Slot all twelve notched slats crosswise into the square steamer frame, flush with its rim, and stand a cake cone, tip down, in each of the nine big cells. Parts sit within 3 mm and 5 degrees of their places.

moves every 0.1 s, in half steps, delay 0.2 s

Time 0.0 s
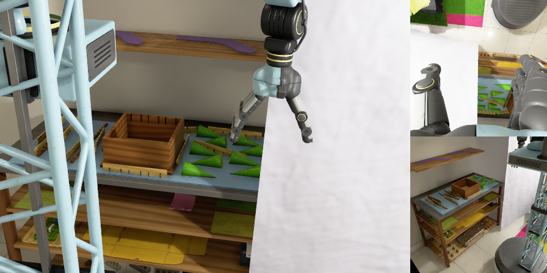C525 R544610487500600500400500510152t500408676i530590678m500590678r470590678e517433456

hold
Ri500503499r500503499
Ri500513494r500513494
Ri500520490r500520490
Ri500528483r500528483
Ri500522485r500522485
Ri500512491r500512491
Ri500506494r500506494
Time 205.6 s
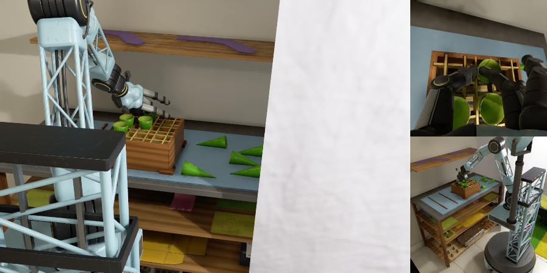C525 R444658628534570563594473479000t500487676i530594677m500510678r470598675e418537494

Rt500488500i500521487m500513500r500515491
Rt500488500i500516489m500512500r500514490
Rt500488500i500514489m500511500r500513490
Rt500488500i500510492m500511500r500506495
Rt500491500m500509500r500509492
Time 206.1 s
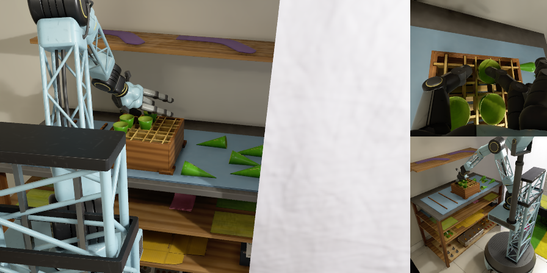C525 R444658628534570563594473479029t500473676i530616664m500525678r470616664e418537494

Rt500495500r500505496
Rr500505496
R500496500
R500474500
R504450498498498500500r500502498
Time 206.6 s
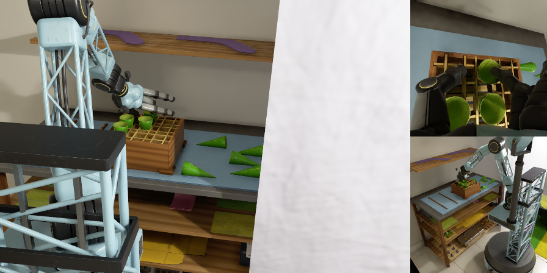C525 R444658628534570563594473479049t500463676i530624657m500535678r470623658e418537494

R515448487492492497500
R526458477485488493500
R530468473481484492500
R533474471479482490500
R539484468477478488500
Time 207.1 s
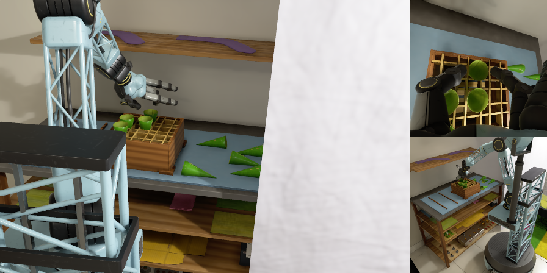C525 R448647625533573559594469487050t500463676i530624657m500535678r470623659e424534487

R541490466477476490500
R541490466477476490500
R543494464475476488500
R548502459471472489500
R552508457471470489500
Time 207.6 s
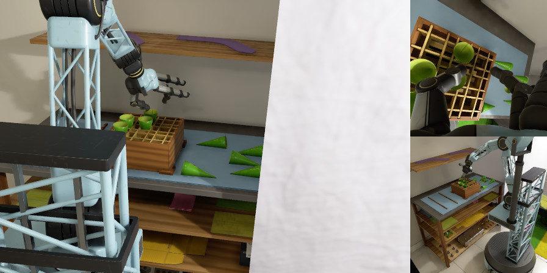C525 R458643616529582550590460513050t500463676i530624657m500535678r470623659e430532480

R556510454471468489500
R556518450469464489500
R559524448467462489500
R563532444465460489500
R563542442463456492500
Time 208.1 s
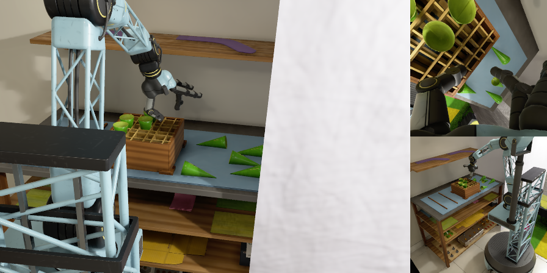C525 R472647603525590535576459550050t500463676i530624657m500536678r470623659e434532478

R562550438461452492500
R558566432461448496500
R549580427460446498500
R538580434464452499500
R527570447470460503500
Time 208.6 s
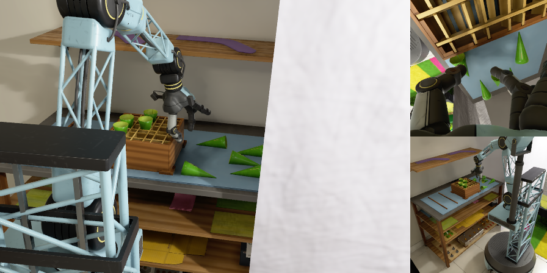C525 R488661586520597513543479588050t500463676i530624657m500536678r470623659e440533483

R516552462478472502500
R512534475486482501500
R505516487
R502504496498498500500
hold
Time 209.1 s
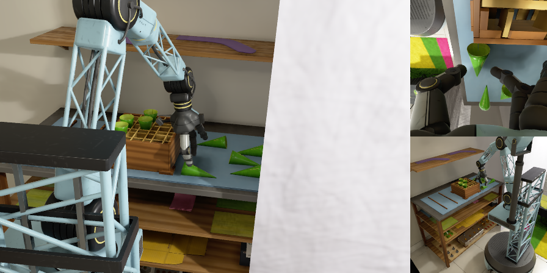C525 R493675574518598497516500599050t500463676i530624657m500536678r470623659e445536491

hold
hold
hold
R502516502
R504532502500502500500
R504546502
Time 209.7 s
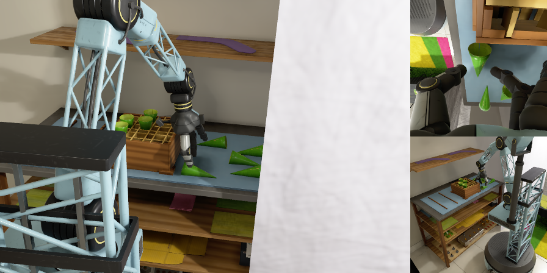C525 R493676574518598497515500599050t500463676i530624657m500536678r470623659e446536491

R502550500
R500542500
R500530500
R500514500502500500500
hold
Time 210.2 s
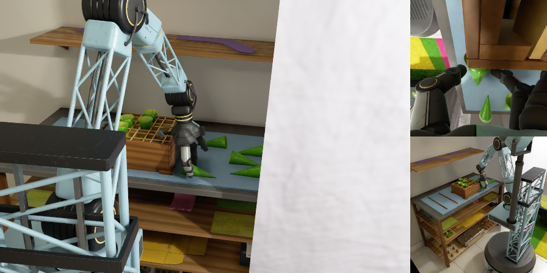C525 R494687574517598497516501599050t500463676i530624657m500536678r470623659e448539499

hold
Rt500502500m500498500r500502498
Rt500505500m500495500
Rt500509500m500492500
Rt500505500m500494500
Rt500505500m500495500
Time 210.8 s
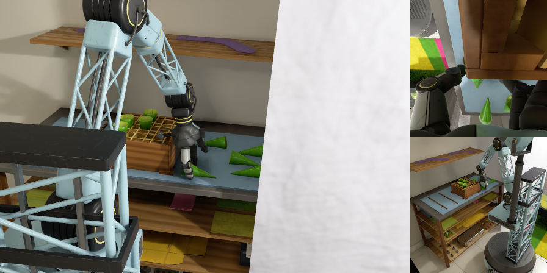C525 R494688574518598497516500599047t500464676i530624657m500534678r470622659e448540500

Rt500501499m500498499
Rt500502499i500496503m500496499r500500499
Rt500503499i500493506m500495499r500499501
R502498500r500498501
R510488503500496500500i500494505m500496499
R523478510500490502500i500495504r500499500
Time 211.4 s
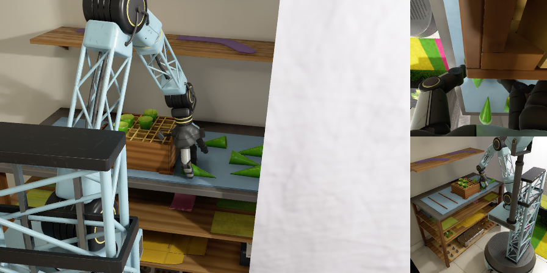C525 R494688574518598497516500599037t500469676i530621660m500529678r470619662e448540499

R548480523500480502500r500495504
R572490533500472500500
R578502537500470500500
R569508532500472500500
R546514522502480500500
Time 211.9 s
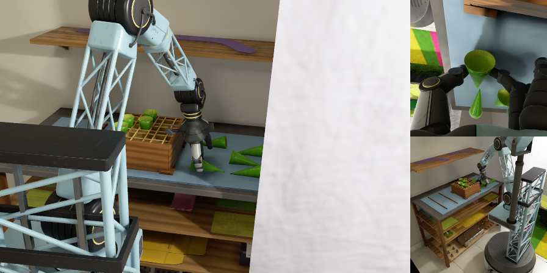C525 R504685579517599499503500600037t500469676i530614666m500529678r470615665e453541500

R521518510502490498500
R504512502
R500504500
hold
hold
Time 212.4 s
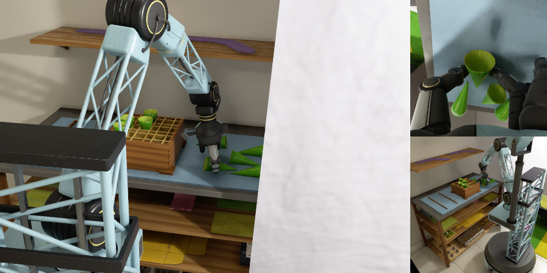C525 R514688584517599502488500599037t500469676i530614666m500529678r470613666e460544505

Rt500502500i500499500m500497500
Rt500501500i500499500m500499500
Rt500499500i500501500m500501500
hold
Rt500499500m500501500
Rt500498500m500501500
Rt500497500i500502499m500503500
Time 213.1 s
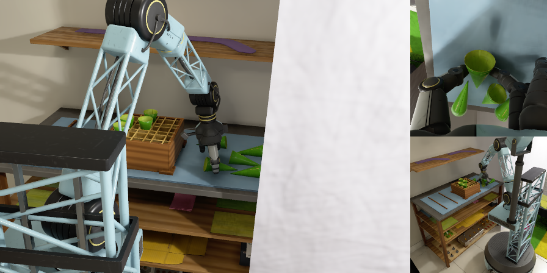C525 R514688584517598502488500599039t500468676i530615665m500530678r470613666e460544505

Rt500495500i500505496m500505500r500504497
Rr500507494
Ri500507494r500509493
Ri500506494r500507494
Ri500505495r500505496
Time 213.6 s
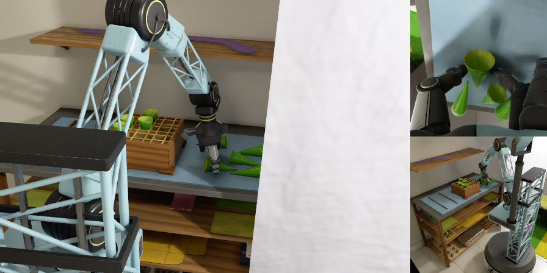C525 R514688584517598502488500599047t500464676i530617663m500534678r470616664e460544505

R500496500i500504497
R500474500r500503497
R500452500r500502498
R498446498
R500456500r500503497
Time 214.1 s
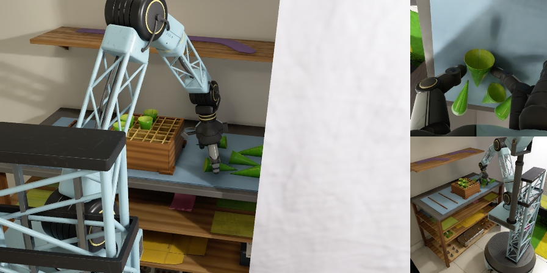C525 R514686584517598502488500599049t500463676i530625657m500535678r470624658e459544504

R500474502
hold
R500500500
hold
R498498498t500502500m500498500r500502498
